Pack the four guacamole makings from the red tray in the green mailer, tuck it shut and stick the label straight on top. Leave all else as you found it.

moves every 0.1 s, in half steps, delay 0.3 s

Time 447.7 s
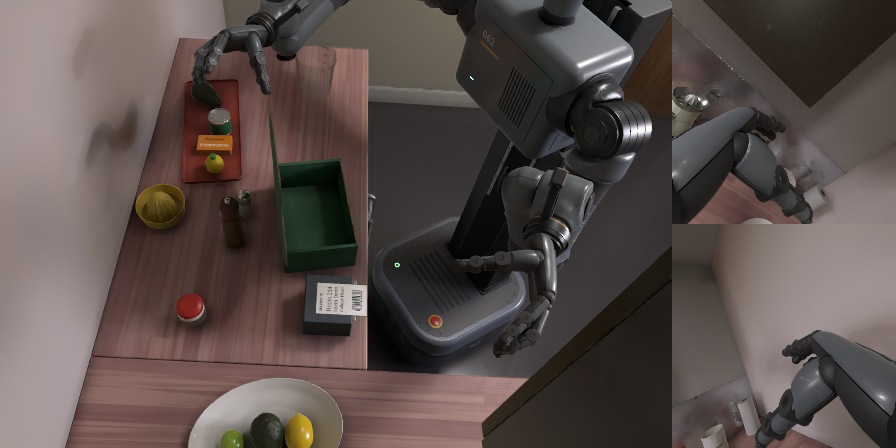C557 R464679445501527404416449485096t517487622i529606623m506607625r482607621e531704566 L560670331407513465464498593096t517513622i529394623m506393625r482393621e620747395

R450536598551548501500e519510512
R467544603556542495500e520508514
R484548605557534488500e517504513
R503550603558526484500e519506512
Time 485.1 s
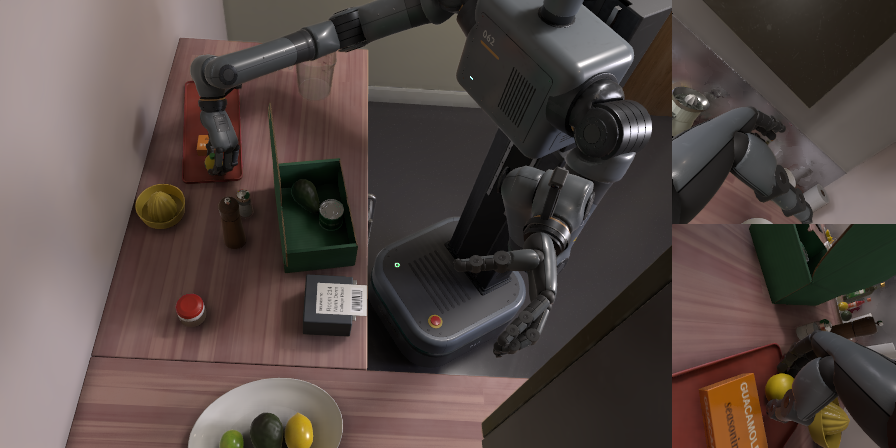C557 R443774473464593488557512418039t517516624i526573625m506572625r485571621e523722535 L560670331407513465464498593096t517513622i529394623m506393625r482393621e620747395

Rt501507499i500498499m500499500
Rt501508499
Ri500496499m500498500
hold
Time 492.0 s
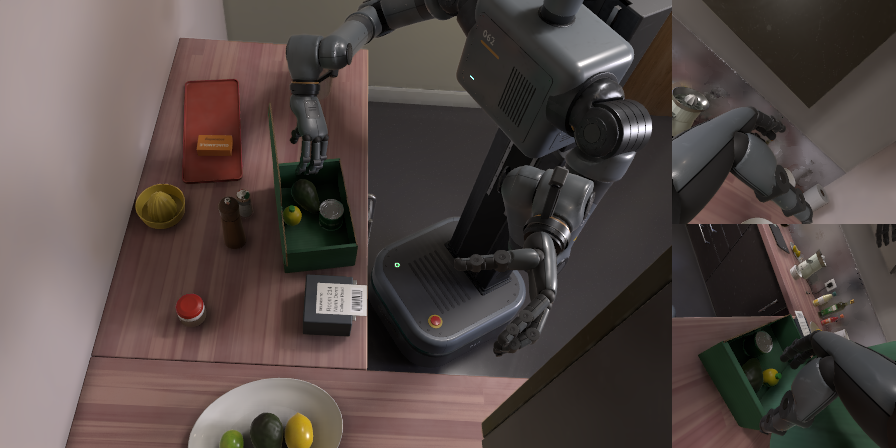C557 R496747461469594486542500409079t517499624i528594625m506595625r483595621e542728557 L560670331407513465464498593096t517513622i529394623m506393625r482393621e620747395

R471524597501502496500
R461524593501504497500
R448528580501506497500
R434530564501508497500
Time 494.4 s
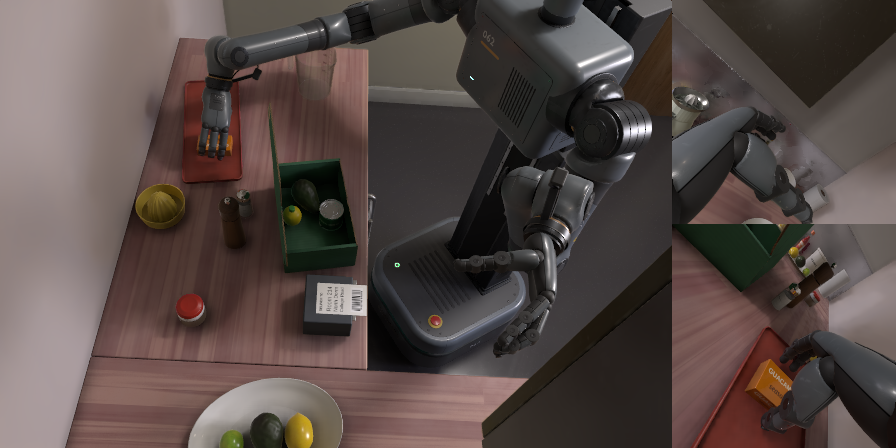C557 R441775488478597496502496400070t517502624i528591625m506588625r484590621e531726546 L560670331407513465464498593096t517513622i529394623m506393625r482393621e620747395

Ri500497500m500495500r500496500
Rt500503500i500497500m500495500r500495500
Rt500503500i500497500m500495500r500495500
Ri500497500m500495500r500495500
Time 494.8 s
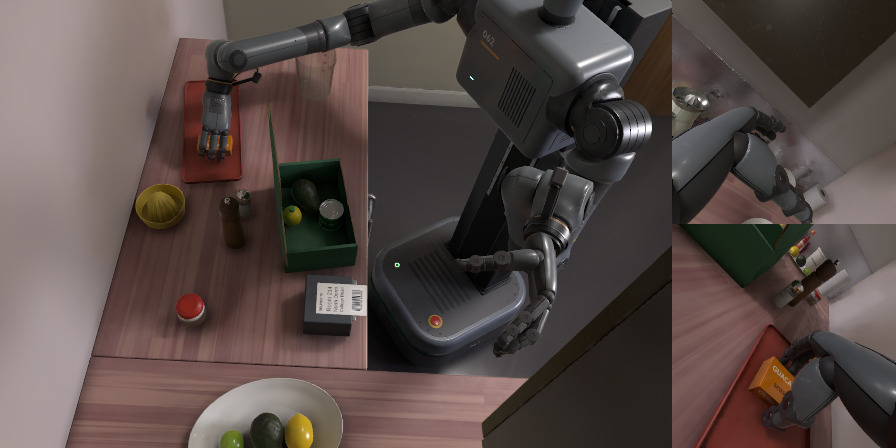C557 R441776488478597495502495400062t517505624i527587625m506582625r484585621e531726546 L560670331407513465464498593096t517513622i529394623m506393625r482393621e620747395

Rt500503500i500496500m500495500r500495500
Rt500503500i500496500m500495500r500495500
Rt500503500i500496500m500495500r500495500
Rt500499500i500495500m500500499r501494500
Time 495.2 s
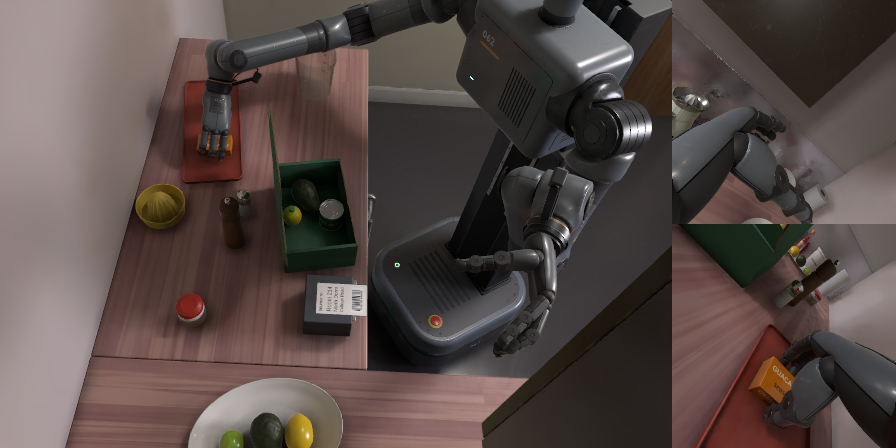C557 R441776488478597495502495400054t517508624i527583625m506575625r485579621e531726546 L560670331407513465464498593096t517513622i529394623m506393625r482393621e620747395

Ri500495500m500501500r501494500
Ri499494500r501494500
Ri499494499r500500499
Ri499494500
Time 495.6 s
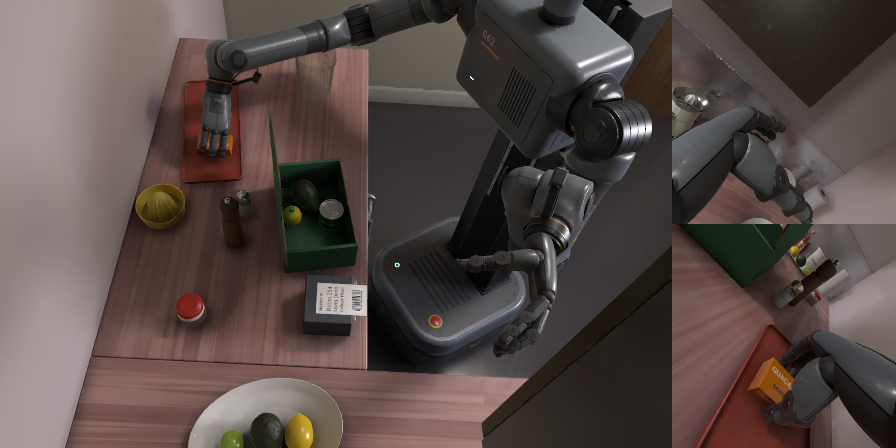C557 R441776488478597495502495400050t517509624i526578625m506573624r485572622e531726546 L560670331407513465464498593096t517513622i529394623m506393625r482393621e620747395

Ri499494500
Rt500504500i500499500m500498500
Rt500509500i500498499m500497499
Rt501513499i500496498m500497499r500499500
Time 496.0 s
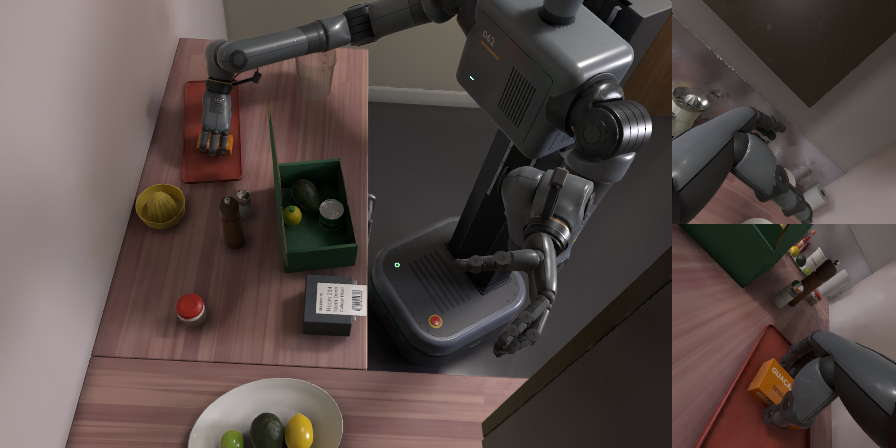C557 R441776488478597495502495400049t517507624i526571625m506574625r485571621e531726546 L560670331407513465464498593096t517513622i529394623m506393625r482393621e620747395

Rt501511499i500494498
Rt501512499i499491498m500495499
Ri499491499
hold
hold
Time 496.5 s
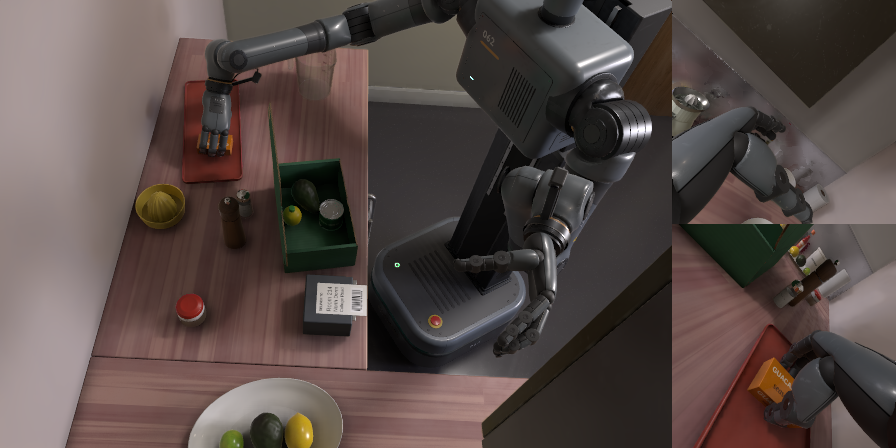C557 R441776488478597495502495400045t517510624i526572624m506572624r485571621e531726546 L560670331407513465464498593096t517513622i529394623m506393625r482393621e620747395

hold
R507468502
R515440505502502499500
R534448513500514500500
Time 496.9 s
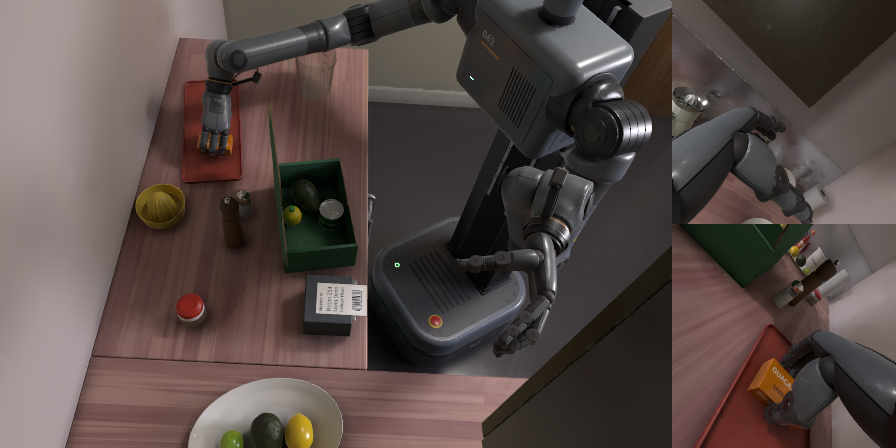C557 R441776488478597495502495400045t517510624i526571625m506571624r485571621e531726546 L560670331407513465464498593096t517513622i529394623m506393625r482393621e620747395

R555476518497530499500
R565492521496536501500
R565496521496536501500e583528543
R561498516498538501500
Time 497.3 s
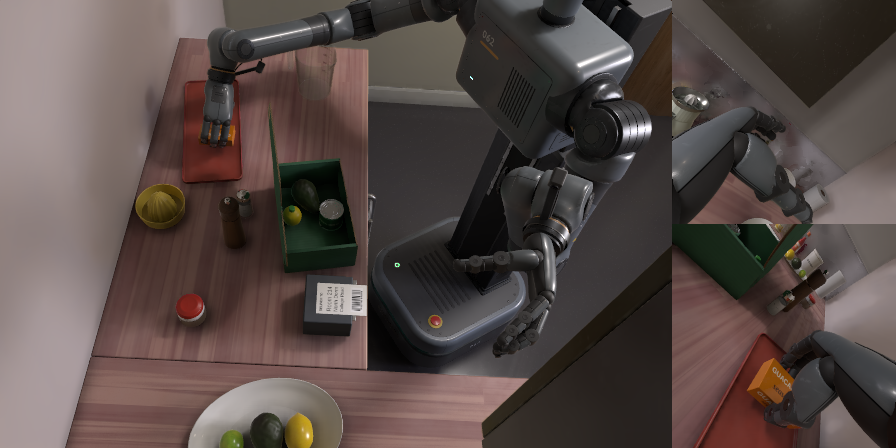C557 R445768490477597496497496400045t517510624i526571625m506571624r485571621e534726551 L560670331407513465464498593096t517513622i529394623m506393625r482393621e620747395

R555498512500538500500
R553498511500538500500
R550496510500536500500
R547496507500536500500
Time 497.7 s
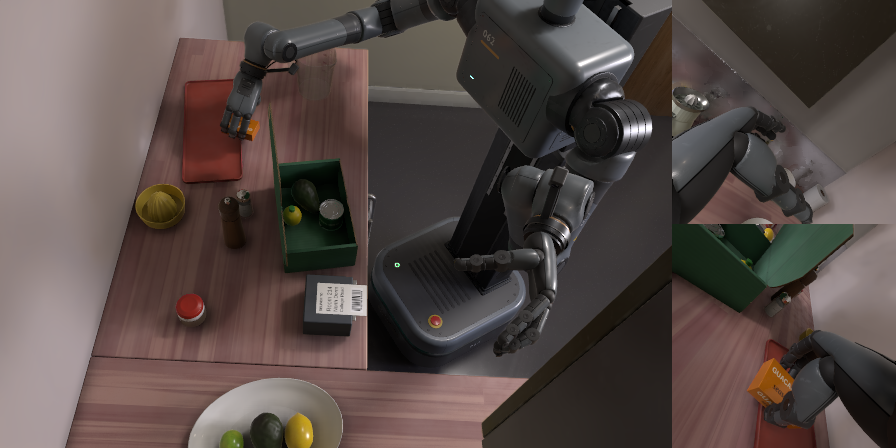C557 R459766495476597501470493405045t517510624i526571625m506571624r485571621e552732561 L560670331407513465464498593096t517513622i529394623m506393625r482393621e620747395

R544494504502538499500
R540492500502538499500
R538492499502538499500
R537492497502538499500
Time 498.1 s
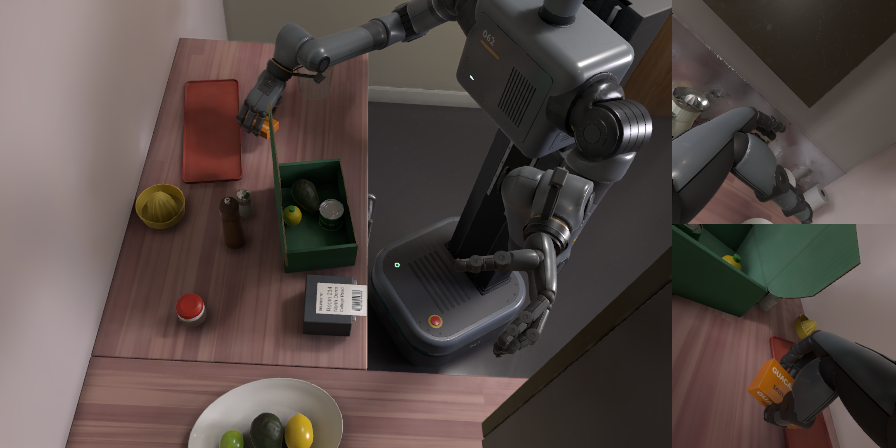C557 R470765497477597507444492417045t517510624i526571625m506571624r485571621e566737563 L560670331407513465464498593096t517513622i529394623m506393625r482393621e620747395

R537490495504536499500
R535486492504536499500
R535484485504536499500
R537482478504538499500e509526452
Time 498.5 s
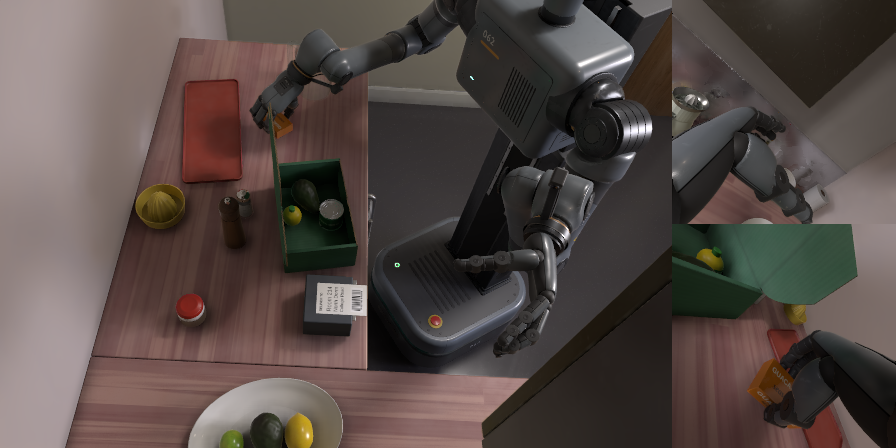C557 R478764497480597514423493437045t517510624i526571625m506571624r485571621e575742558 L560670331407513465464498593096t517513622i529394623m506393625r482393621e620747395

R541478471503536497500
R545470452503532497500
R544462433501524496500
R541460418501508496500
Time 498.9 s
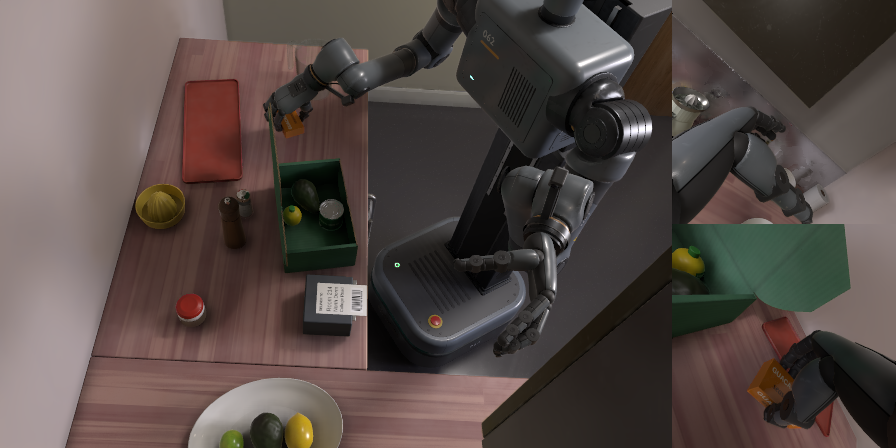C557 R487760495486597520408494461045t517510624i526571625m506571624r485571621e579747550 L560670331407513465464498593096t517513622i529394623m506393625r482393621e620747395

R537462408498494494500
R533470401496482495500
R525478398497474497500
R520486395497472497500e458498449
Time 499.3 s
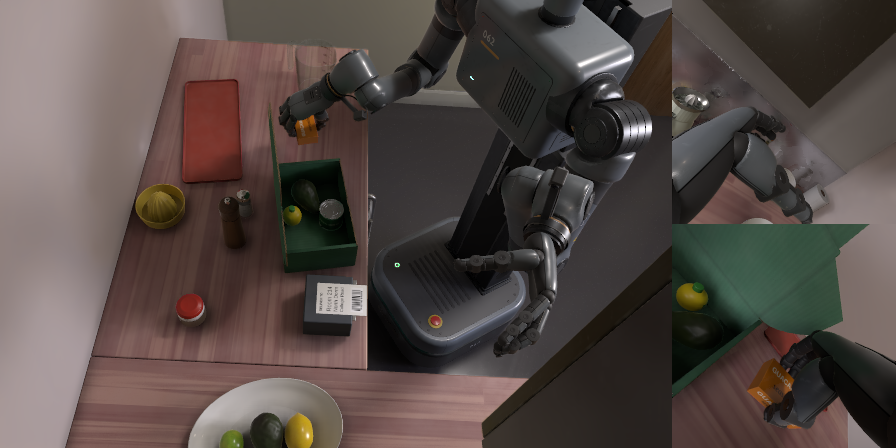C557 R496753482492597522403497478045t517510624i526571625m506571624r485571621e574751536 L560670331407513465464498593096t517513622i529394623m506393625r482393621e620747395

R515490393495476498500e444490463
R512498392496480499500e442486461
R509506393498486501500e439480460
R504512397499494503500e447478451
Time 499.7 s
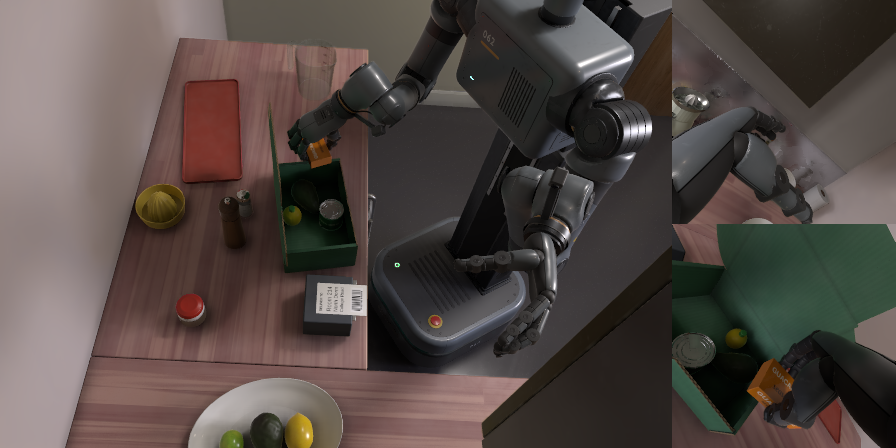C557 R503748459491598519407499462045t517510624i526571625m506571624r485571621e566752524 L561670331407513465464498593096t517513622i529394623m506393625r482393621e620747395

R501514402499500503500e442472451
R499516407501504502500e436466451
R496516418501508504500e445464452
R497510450e470476470
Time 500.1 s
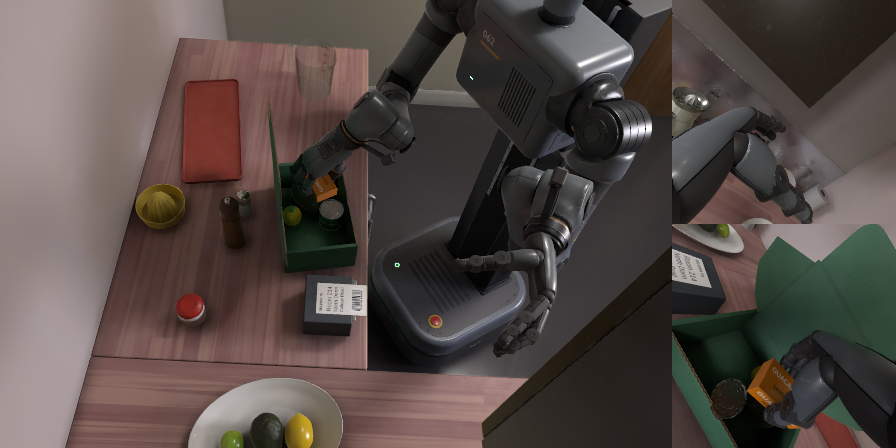C557 R505748436488598517412497453045t517510624i526571625m506571624r485571621e553748514 L560670331407513465464498593096t517513622i529394623m506393625r482393621e620747395

hold
hold
Rt502512499m500497499r500499500
hold
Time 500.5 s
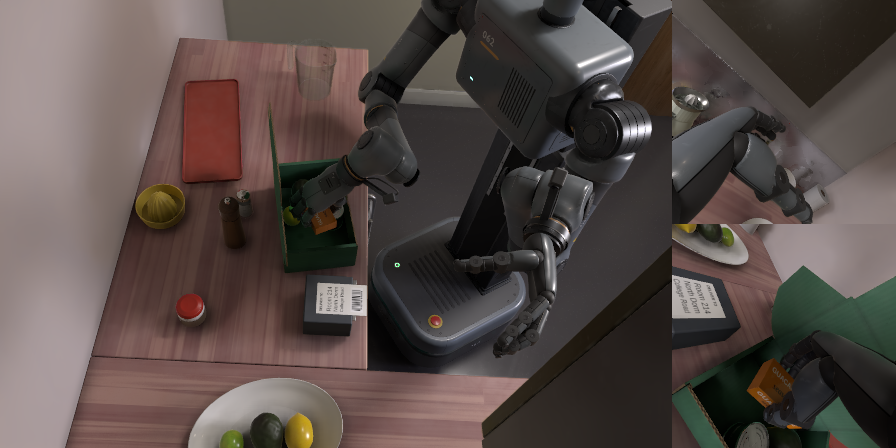C557 R504751419487597519410496456045t517510624i526571625m506571624r485571621e542741504 L560670330407513465464498593096t517513622i529394623m506393625r482393621e620747395

hold
R499500498
hold
R500500500
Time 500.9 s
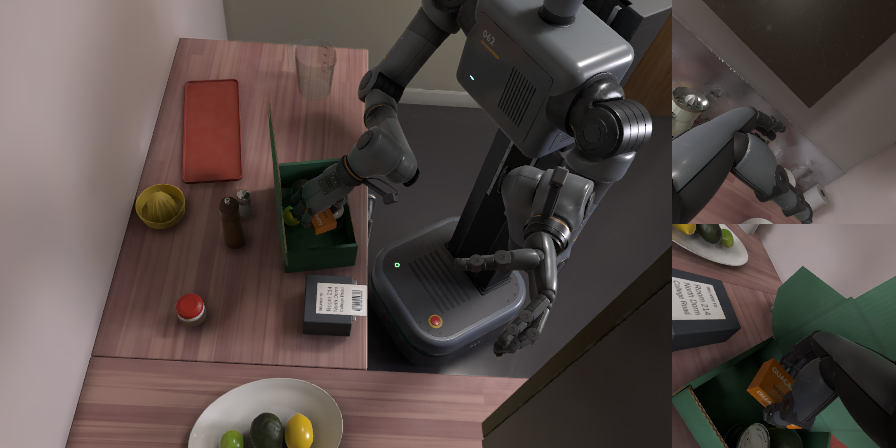C557 R505751419487597518410496456045t518510624i526571625m506571624r485571621e542741504 L560670331407513465464498593096t517513622i529394623m506393625r482393621e620747395

hold
hold
R495528498500498500500
R492558494500496500500
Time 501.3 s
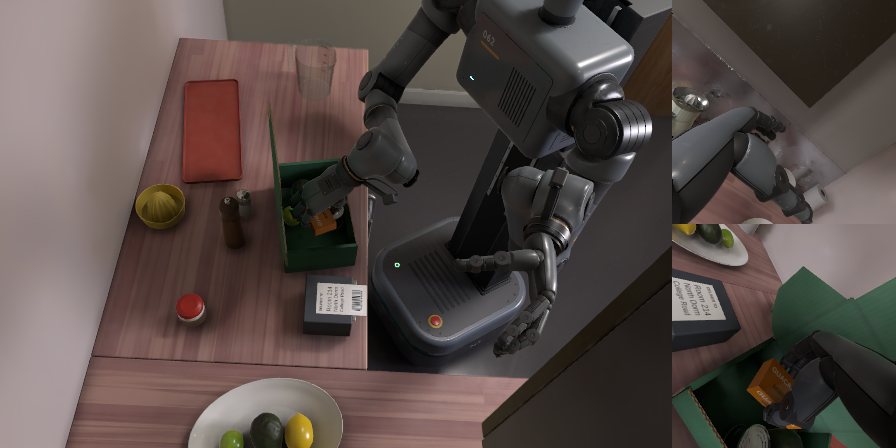C557 R504751419487597518410496456045t518510624i526571625m506571624r485571621e542741504 L560670331407513465464498593096t517513622i529394623m506393625r482393621e620747395

R495570498
R498570501
R501566502
R503558501
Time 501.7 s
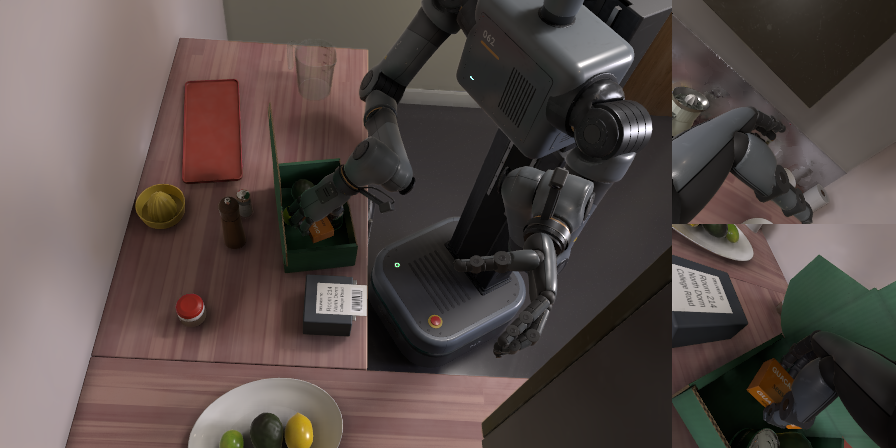C557 R503759418486597518411496454045t518510624i526571625m506571624r485571621e543742506 L560670331407513465464498593096t517513622i529394623m506393625r482393621e620747395

R502546499
R500534500e498502507
R500516500
hold
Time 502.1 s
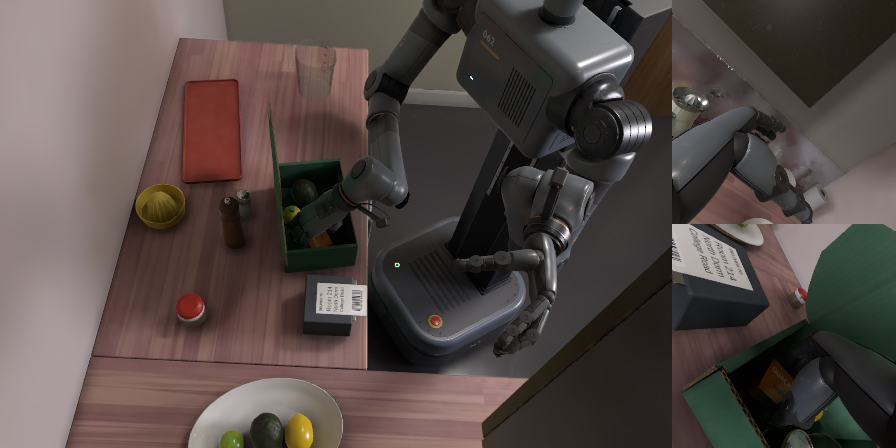C557 R503773418486597518411496454045t518510624i526571625m506571624r485571621e546744509 L560670331407513465464498593096t517513622i529394623m506393625r482393621e620747395

hold
hold
hold
hold
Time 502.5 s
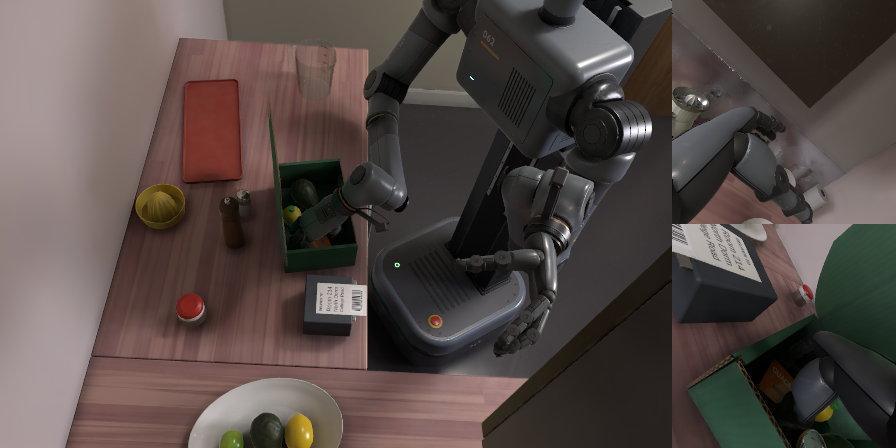C557 R503776418486597518411496454045t518509624i526571625m506571624r485571621e546744510 L561670331407513465464498593096t517513622i529394623m506393625r482393621e620747394

hold
Rt500512499m500498500r500499500
hold
hold
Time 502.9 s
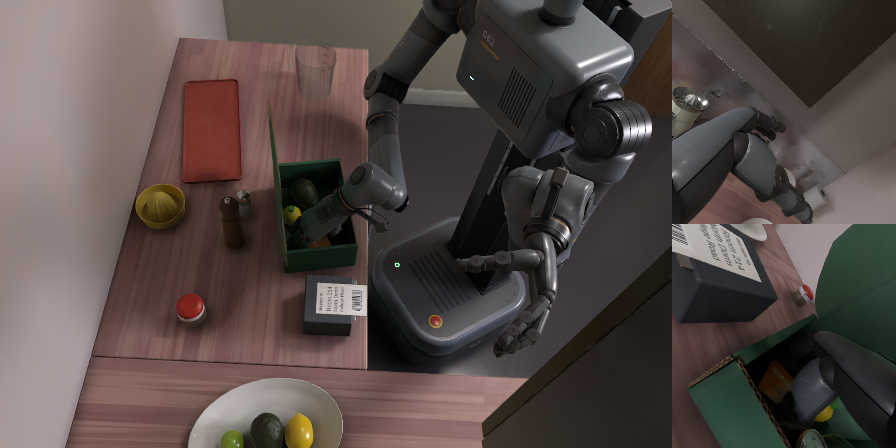C557 R503776418486597518411496454045t518509624i526571625m506571624r485571621e546744510 L560670331407513465464498593096t517513622i529394623m506393625r482393621e620747394

hold
hold
hold
hold
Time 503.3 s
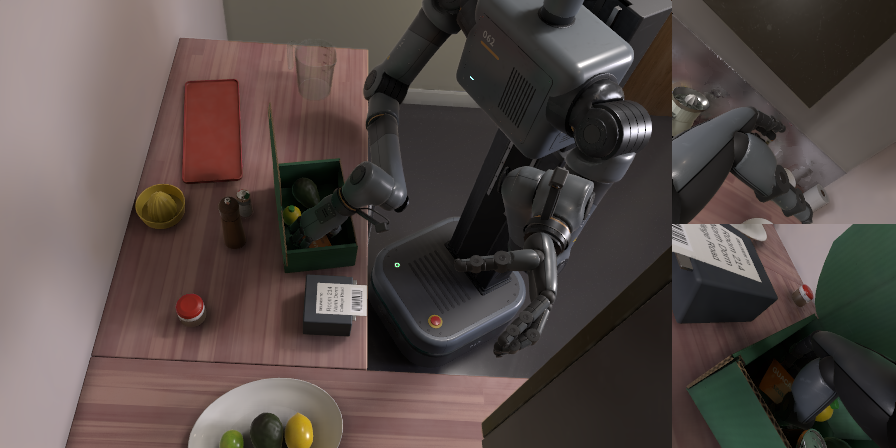C557 R503776418486597518411496454045t517509623i526571625m506571625r485570621e546744510 L561670331407513465464498593096t517513622i529394623m506393625r482393621e620747394

hold
hold
hold
hold
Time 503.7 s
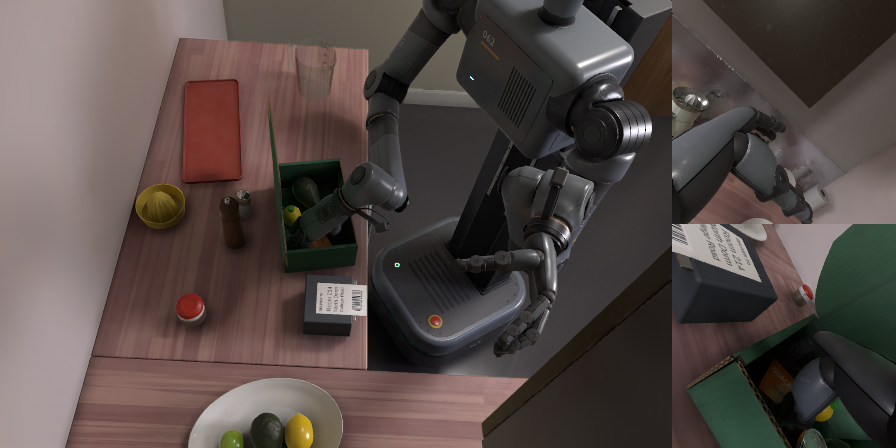C557 R503776418486597518411496454045t517509623i526571625m506571625r485570621e546744510 L561670331407513465464498593096t517513622i529394623m506393625r482393621e620747394

Rt500507500i500495499m500499500 L478498510499500496500t500496501i500504501m500504500r500505500
R499500503t500501500i500499500r500499500 L456498520497500492500t500491502i499509501m500510500r501510500
Rt500499500i500501500m500501500r500501500 L447496523497500491500t500490501i499512501m500512500r501512500
R498498501t500499500i500502500m500502500r500502500 L447496523497502491500t500488500i499512500m500512500r501512500
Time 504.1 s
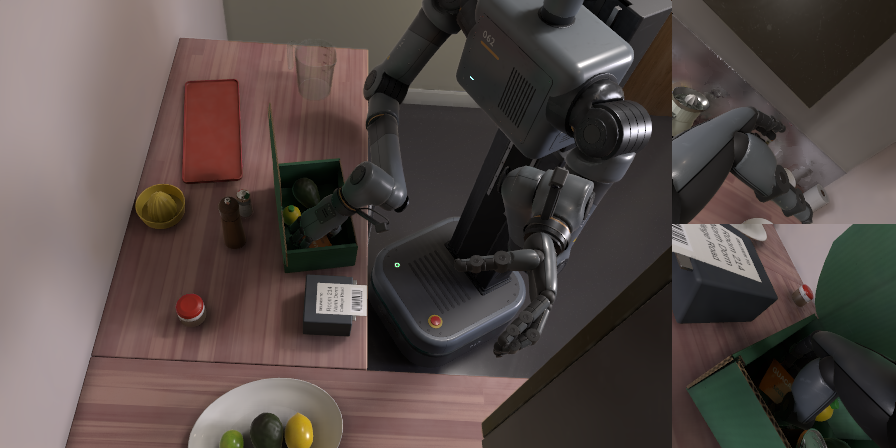C557 R503776418486597518411496454045t517509623i526571625m506571625r485570621e546744510 L560670331407513465464498593096t517512622i529394624m506393625r482393621e620747394

R500488500t500499500i500502500m500503500r500503500 L450496522499502490500t500489500i499511500m500512500r501512500
R500474500t500498500i500503500m500503500r500503500 L450496522499502490500t500488500i499511500m500512500r501512500e477484483
R500446500t500494500i501510500m500510500r499510500 L450496522497502491500t500486500i499511500m500512500r501512500
R500422500t500497500i501511500m500510500r499511500 L449498523497502491500t500488500i499510500m500511500r501510500
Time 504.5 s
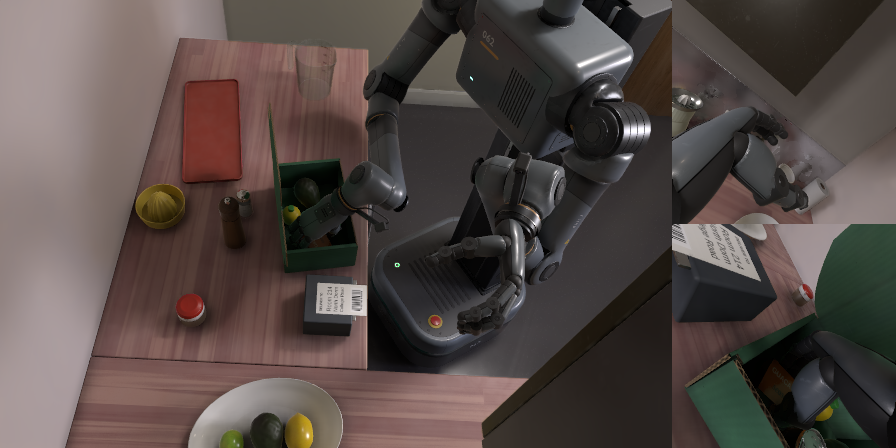C557 R503776418486597518411496454049t517507623i526573625m506573625r485572621e546744510 L549670336408519465465502594073t517499624i528410625m506408625r483409621e615745392

R500412500t500501500m500508500 L449498523497500492500i500503500m500502500r500505500
R498412501t500504500 L449496523497500492500t500501500i500501500m500501500
R500424506493498505500t500505500 L450496522499502490500t500499500i500502500m500502500r500501500
R503440514484498510500 L450496522499502490500t500491499i499507499m500505499
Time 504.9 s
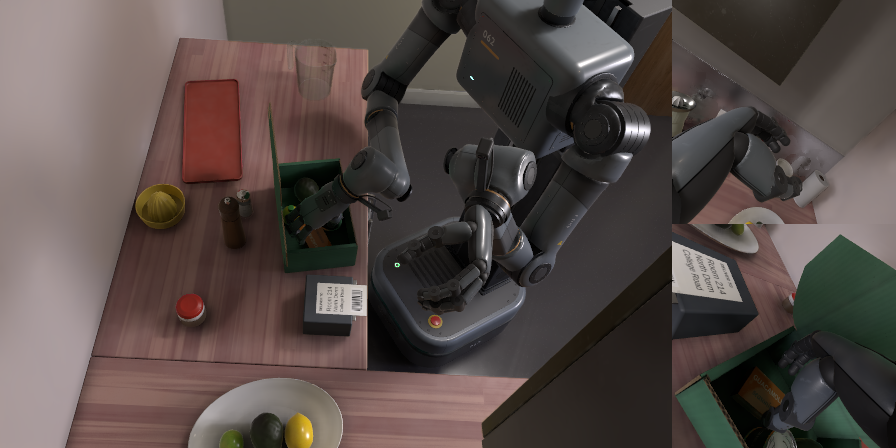C557 R503763418486598517411496454063t517503624i527583625m506583625r484582621e544743508 L538669340410525465466507594044t517484624i526423625m506423625r485423621e609742389

R506456523477500512500e503508545 L449496524497502491500t500499500i500502500m500502500r500501500e471480491
R506462528469500515500 L449496524497500491500t500495500i500503500m500502500e471480491
R506468530466498517500 L449496523497500491500t500503500i500498500m500500501e469480496
R506472530466498518500 L449498523497502491500e468480499
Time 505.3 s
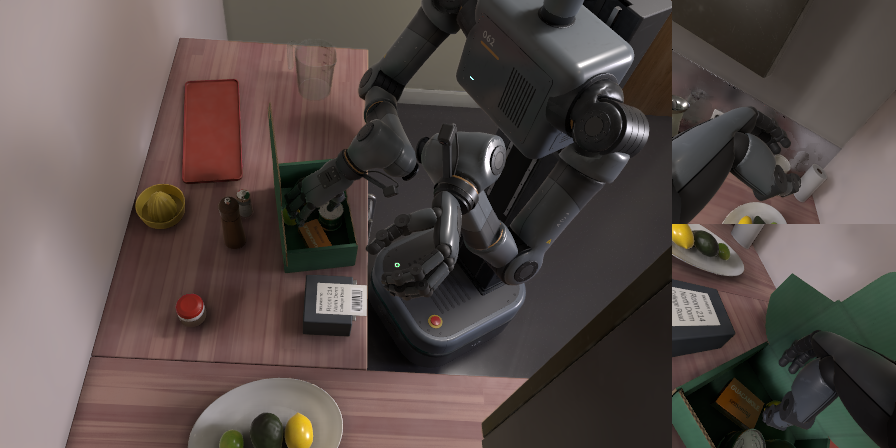C557 R503747420482598509412488454060t517508624i527585625m506585625r484584621e543742507 L526669345411531465467510594036t517479623i526427624m506425624r485424621e601738388

R504474530466500518500 L450498522497502492500m500499500e468478501
R506476530466500517500 L450496522499502492500e469476503
R506474530466498517500 L449496523499502490500
R506474530466498518500 L450496522497500491500
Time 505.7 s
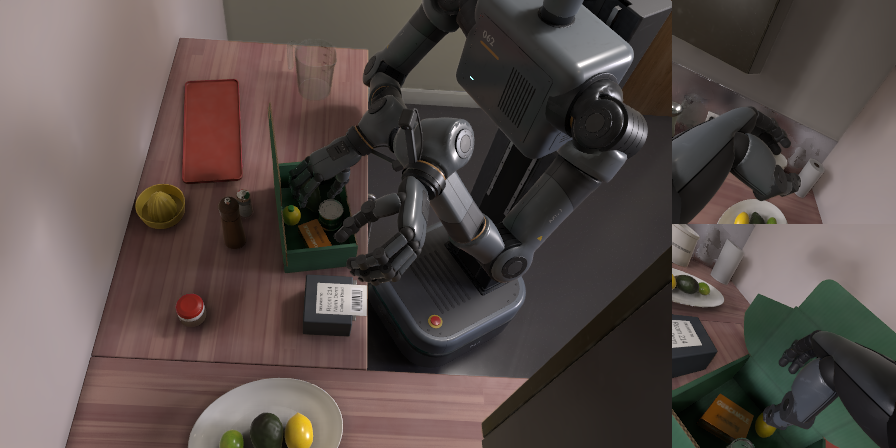C557 R504740426469594484416465459059t517509624i527585625m506585625r484584621e546745522 L515669350414536465468515594039t517481623i526425624m506425625r485424621e595733387

R504474530466498518500 L451498524497500491500
R504476528466498517500 L450498522497502491500
R504476528466500517500e544492559 L449496523497502492500
R505478526468500518500 L454496521497502492500e475470494
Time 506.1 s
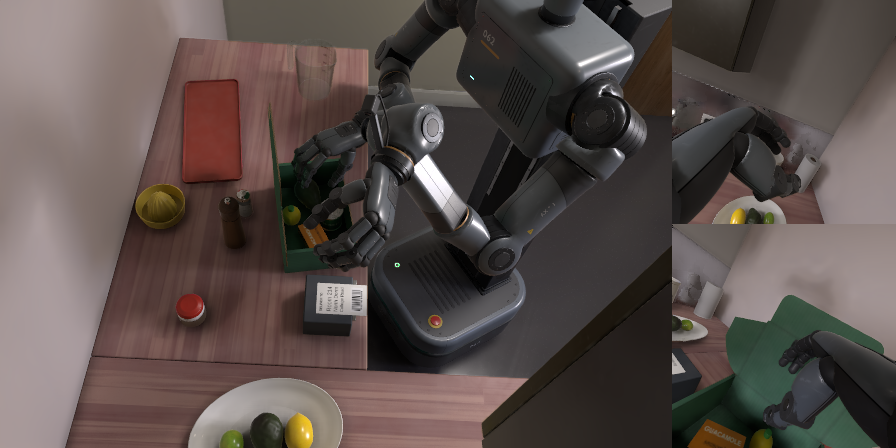C557 R505734431458582461422445470059t517509624i527585625m506585625r484584621e554745538 L504668354416542464469519593040t517482623i526425624m506425625r485424621e587728388

R503488516481498511500 L472498512e487478488
L492500503499500498500
hold
hold
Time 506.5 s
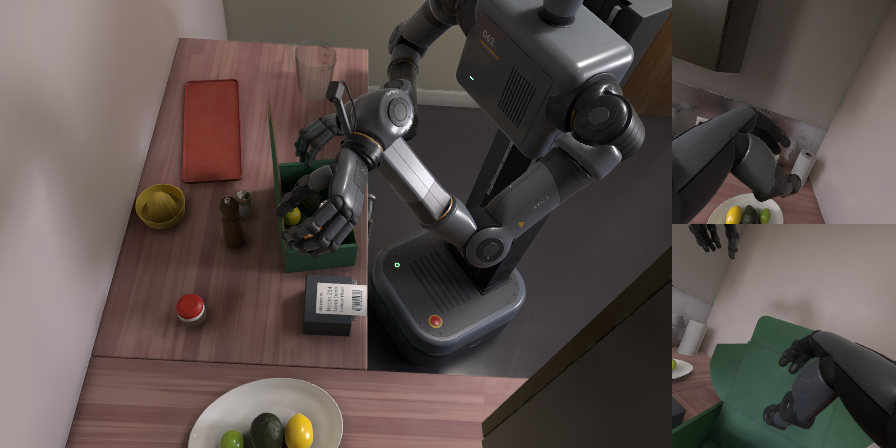C557 R506728437450565443430431484059t517509624i527585625m506585625r484584621e563743551 L493668359419546464472522593040t517482623i526425624m506425625r485424621e581722389

L500498500 B499500500
B492500495
B479500488
B464500482
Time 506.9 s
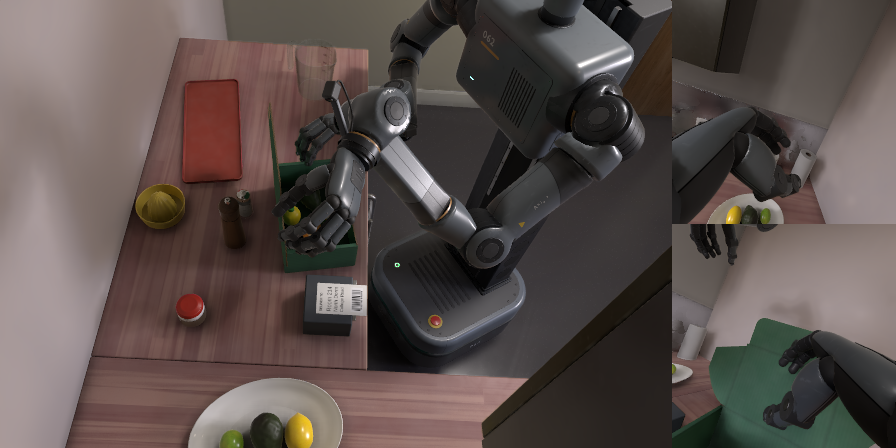C557 R506728437449564442430430484059t517509624i527585625m506585625r484584621e565743553 L493668359419547464472522593040t517482623i526425624m506425625r485424621e581721388

B452500482
B445500477
R507496502 L507496502 B443500474
B446500474
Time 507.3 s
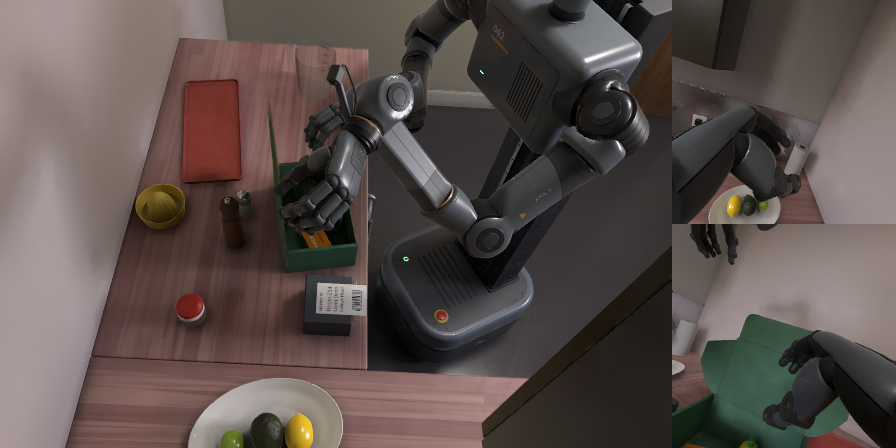C557 R513729448446564445429431488059t517509624i527585625m506585625r484584621e576743559 L495668371417547469478522595040t517482623i526425624m506425625r485424621e584721394

B454500477
B465499482
L496504495 B480499491
hold
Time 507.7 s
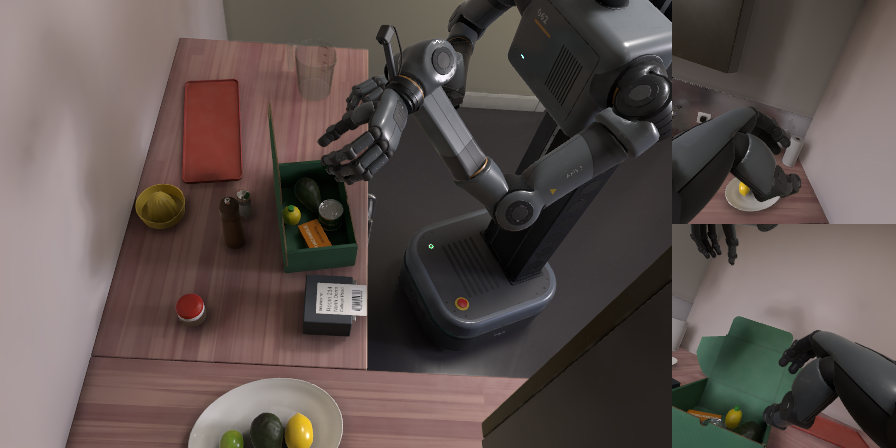C557 R534728469441564450429430495059t517509624i527585625m506585625r484584621e605743573 L510667394415546477486523596040t517482623i526425624m506425625r485424621e598720408

hold
hold
hold
R505496502
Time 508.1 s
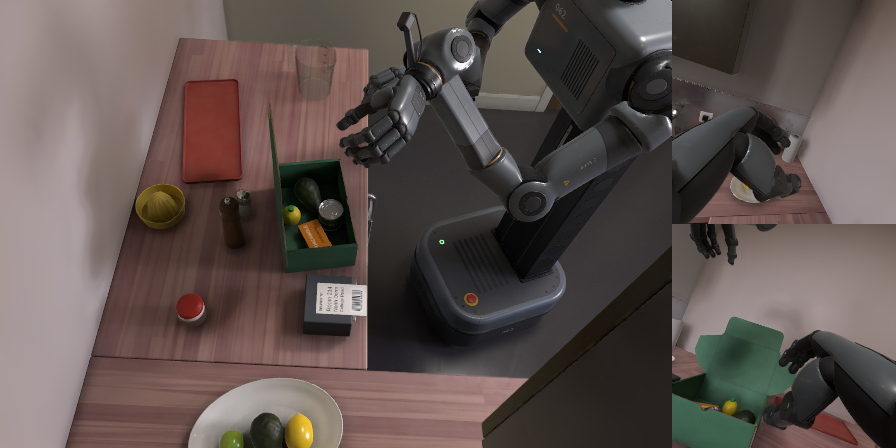C557 R541728474440563451429430496059t517509624i527585625m506585625r484584621e618743578 L515667400414546478488523597040t517482623i526425624m506425625r485424621e605721413

hold
hold
hold
hold
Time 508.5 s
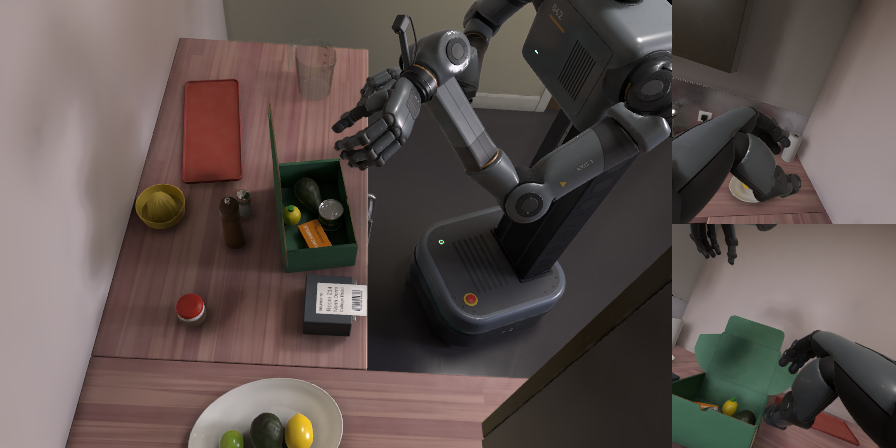C557 R540728474440564451429430496059t517509624i527585625m506585625r484584621e617743578 L514667400414546479488523597040t517482623i526425624m506425625r485424621e605721413

hold
R503500501 L503500501 B500500500
R502508499e500510500 L502508499e500510500
R500522500e500524500 L500522500e500522500
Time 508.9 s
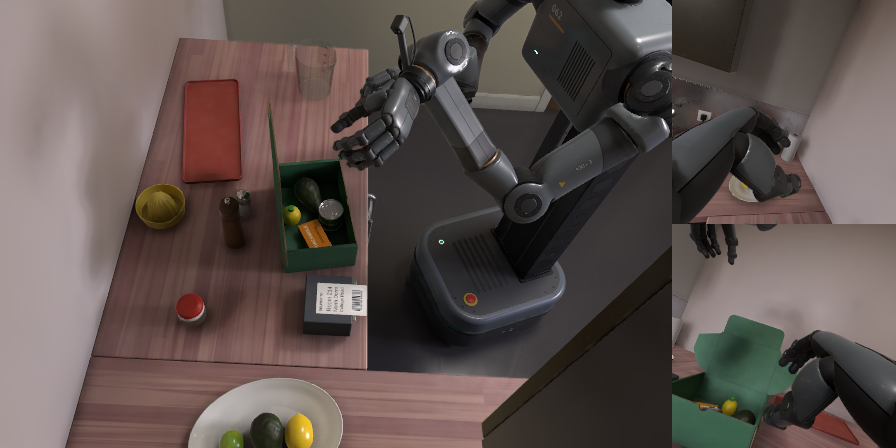C557 R539728474440564451428430496059t517509624i527585625m506585625r484584621e617743578 L513668400414547479488522597040t517482623i526425624m506425625r485424621e605721413

R498536501e500536500 L498536501e500534500
R498544501e502540499 L498544501e502542499
R500552500e504542501 L500552500e506548500
R502548499e504542501 L502548499e504546501
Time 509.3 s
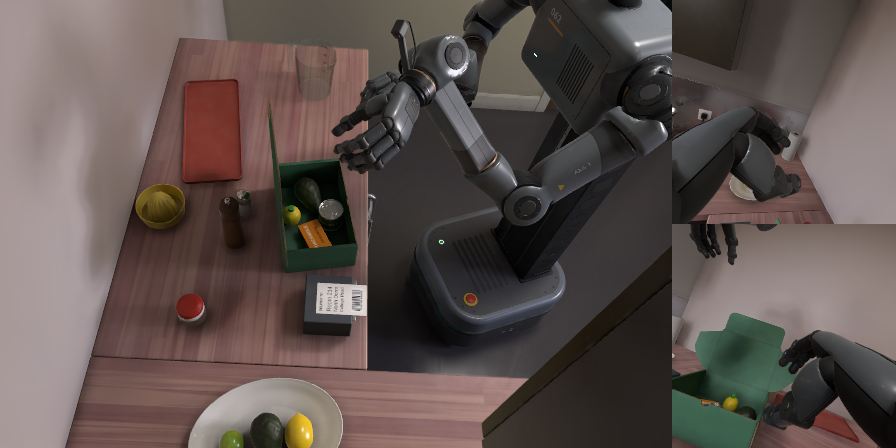C557 R540731474440564451429430496059t517509624i527585625m506585625r484584621e618746578 L514671400414547479488522597040t517482623i526425624m506425625r485424621e605723413

R502542499e500542500 L502542499e501542502
R500540500e498542501 L500538500e498540501
R500544500e500542500 L500542500e500542500
R500540500e500542500 L500540500e500540500
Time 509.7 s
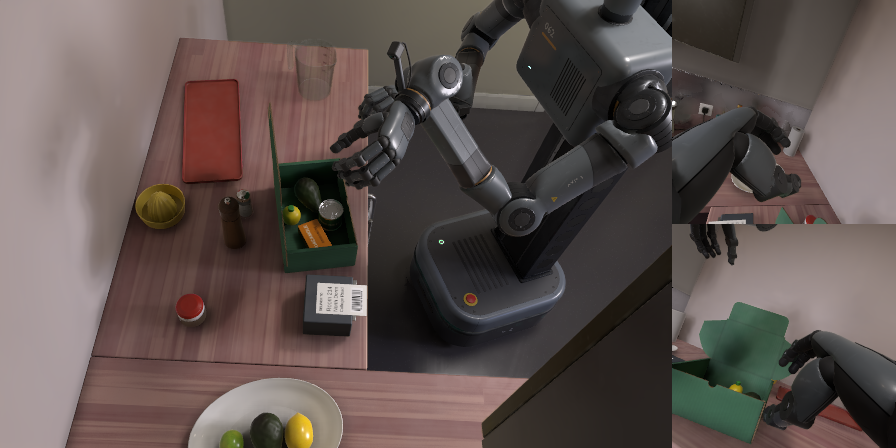C557 R540742474440564451429430496059t517509624i527585625m506585625r484584621e618755578 L514682400414546479488523597040t517482623i526425624m506425625r485424621e606733413

R500538500e500540500 L500540500e500540500
R500538500e500540500 L500538500e500540500
R500540500e500540500 L500540500e500540500
R500540500e500540500 L500540500e500540500
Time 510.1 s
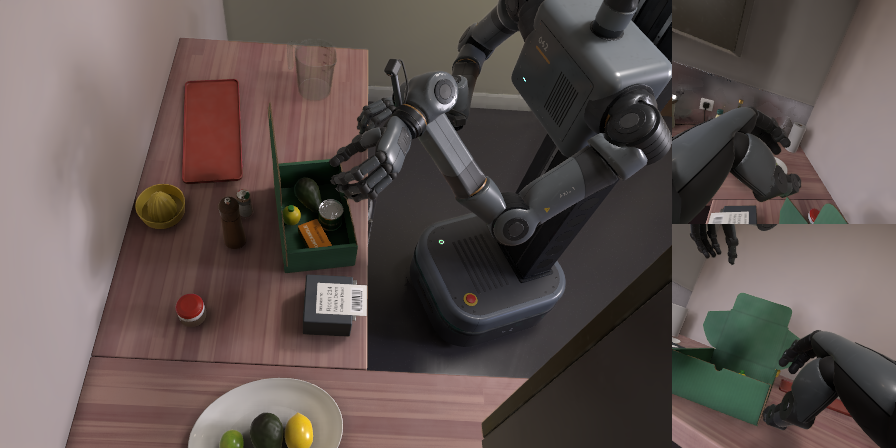C557 R540751474440564451429430496059t517509624i527585625m506585625r484584621e618764578 L514691400414546479488523597040t517482623i526425624m506425625r485424621e606742413

R500538500e498540501 L500540500e500540500
R500540500e500540500 L502540499e500540500
R500536500e498540501 L502536499e498538501
R500526500e494540500 L500526500e494532500
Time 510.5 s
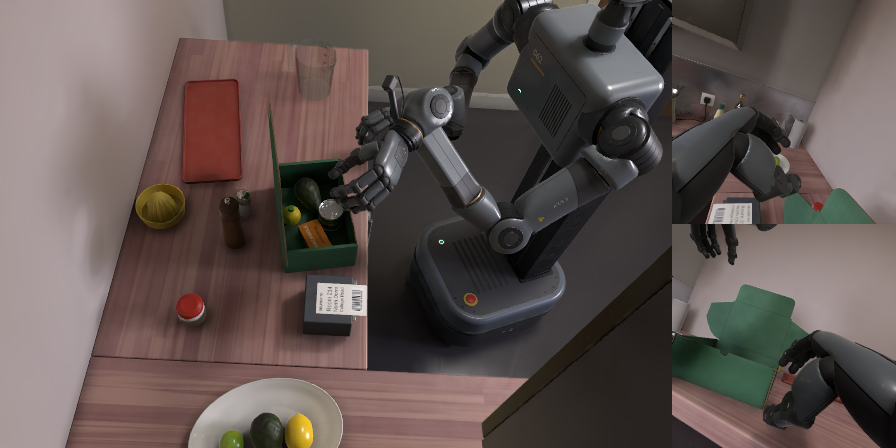C557 R540760474440564451429430496059t517509624i527585625m506585625r484584621e618772578 L514700400414547479488523597040t517482623i526425624m506425625r485424621e606751413

R500514500e494524500 L500512500e494518500
hold
hold
hold
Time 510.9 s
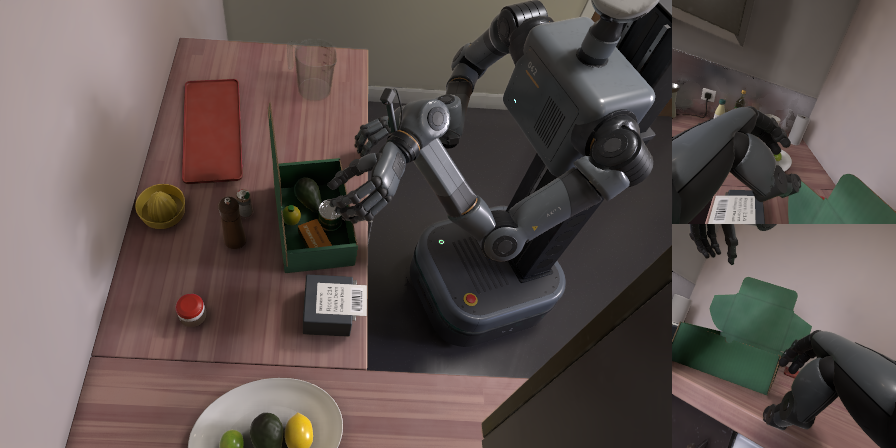C557 R540767474440564451429430496059t517509624i527585625m506585625r484584621e618781578 L514707400414547479488522597040t517482623i526425624m506425625r485424621e605759413

hold
R496498501499500498500m500499500r500499500 L497500503499502498500m500501500r500501500
R477486506491500493500t500506500i500495500m500494500r501494500 L489494510493512492500t500498500r500502500
R456474514483500487500t500512500i499489500m500489500r501489500 L480488520484522485500t500492499i500504499m500502499r500502500
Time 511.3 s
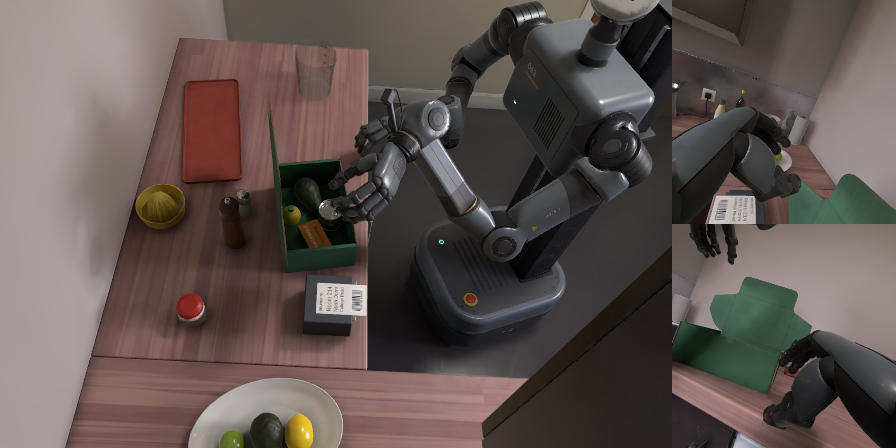C557 R540767474440564451429430496059t517509624i527585625m506585625r484584621e617782578 L514706400414546479488522597040t517482623i526425624m506425625r485424621e605760413

R446470515479500484500i499489500m500495500r500495500 L475486524481526481500t500498500i500501500m500501500
R444470516481500483500t500504500i500495500m500494500r500495500 L473486526481526481500t500494499i500504500m500503500
R444470516481502483500t500502500i500498500 L475484526481528481500t500503501i500500501m500501501
R444470516480502486500i500497499m500498499e463490498 L475484524482528479500
